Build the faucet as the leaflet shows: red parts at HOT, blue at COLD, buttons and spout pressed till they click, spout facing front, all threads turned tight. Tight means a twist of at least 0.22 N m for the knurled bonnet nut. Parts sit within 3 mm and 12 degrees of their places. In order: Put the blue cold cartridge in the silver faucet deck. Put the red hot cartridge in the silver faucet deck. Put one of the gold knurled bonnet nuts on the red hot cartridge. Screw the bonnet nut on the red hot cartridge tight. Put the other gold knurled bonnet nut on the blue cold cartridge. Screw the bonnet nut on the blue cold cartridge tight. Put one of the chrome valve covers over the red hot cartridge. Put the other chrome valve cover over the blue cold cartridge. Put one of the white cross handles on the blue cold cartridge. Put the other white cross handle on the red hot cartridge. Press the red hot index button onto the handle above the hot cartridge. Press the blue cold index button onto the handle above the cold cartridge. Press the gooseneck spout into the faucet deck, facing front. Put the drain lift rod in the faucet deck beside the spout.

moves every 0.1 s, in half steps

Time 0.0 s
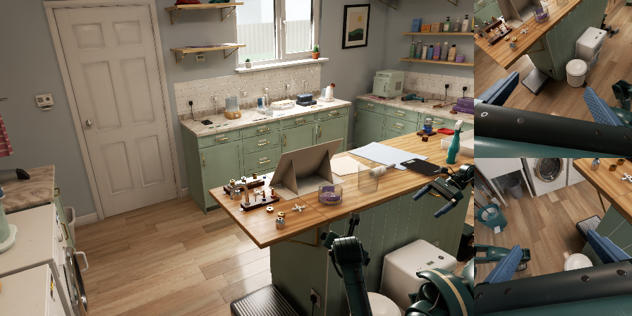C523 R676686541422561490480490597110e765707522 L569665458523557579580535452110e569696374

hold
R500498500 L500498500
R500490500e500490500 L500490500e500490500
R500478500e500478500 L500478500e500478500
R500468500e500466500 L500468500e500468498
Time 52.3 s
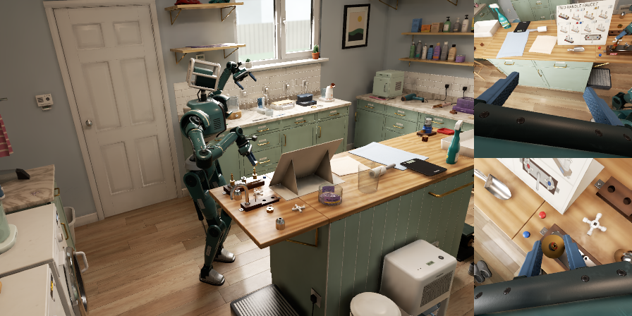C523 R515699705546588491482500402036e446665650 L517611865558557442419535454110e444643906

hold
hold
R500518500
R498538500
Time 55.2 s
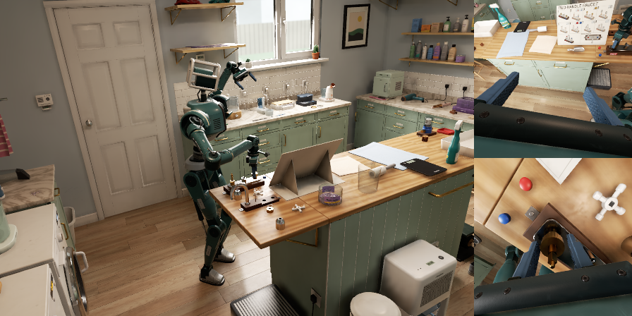C523 R513718705500600500488500401047e457671656 L517611865558557442419535454110e444643906

R500500500502408500500
R500500500500398498500
R500500500500396500500
R500500500500396500500
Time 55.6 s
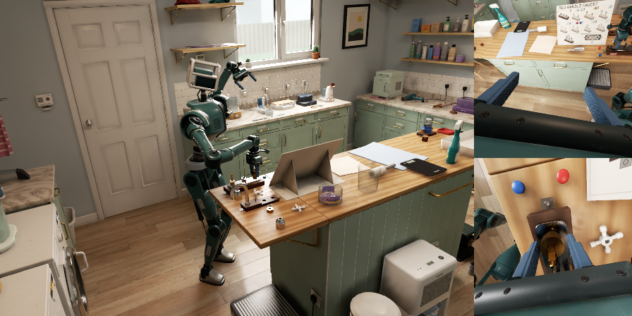C523 R513718706500600500557500418047e458668655 L517611865558557442419535454110e444643906

R500500500502396500500
R500500498502396500500
R500500498500398500500
R500500500500398500500
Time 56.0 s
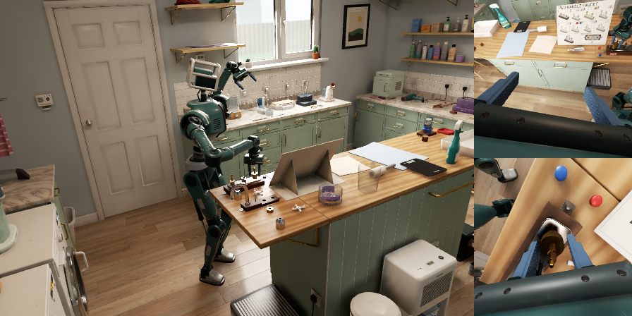C523 R513718705500600500596500471047e458665654 L517611865558557442419535454110e444643906

R500500500500420500500
R500500500500460500500
R500500500
hold
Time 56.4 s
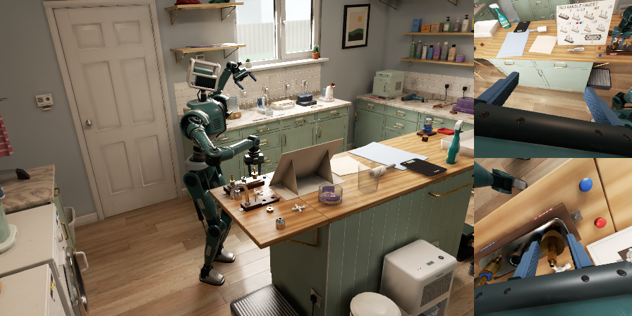C523 R513718705500600500599500517047e458664654 L517611865558557442419535454110e444643906

R500500500500500500460
R500500500500500500460
R500500500500502500460
R500500500500502500464
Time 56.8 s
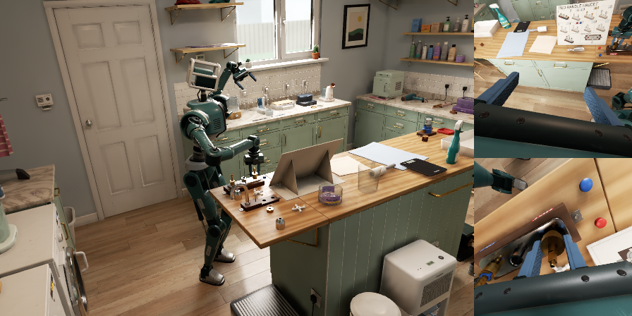C523 R513718705500600500599500517036e458664654 L517611865558557442419535454110e444643906

hold
hold
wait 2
R500500500500542500500
R500500500500584500500
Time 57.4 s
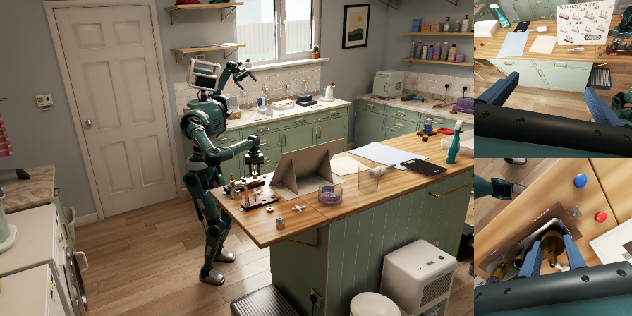C523 R513718705500600500600500505036e458665654 L517611865558557442419535454110e444643906

R500500500500600500500
R502500500500602500500e498506502
R502500500500602500500
R502500500498602500500
